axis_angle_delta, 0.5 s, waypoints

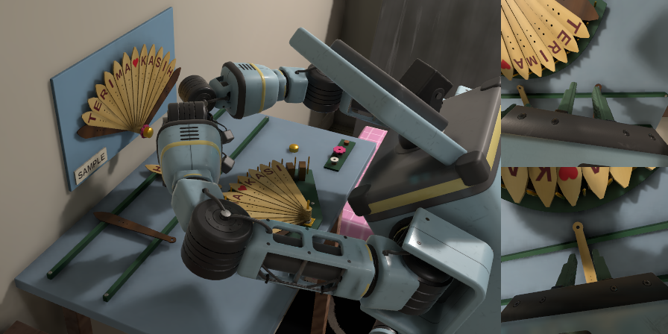R 645 -23 844, 0 0 -100, -1 100 0, 29. L 565 155 894, -1 -2 -100, 25 97 -2, 30. Base. Camera 45 1042 1700, 33 -75 -57, -91 -42 3

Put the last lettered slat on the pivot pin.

right position: 0.0 0.0 0.1
left position: 7.7 3.2 -4.5; rotation: 0.01 -0.02 1.00 14.1
base: 0.0 -0.1 0.0
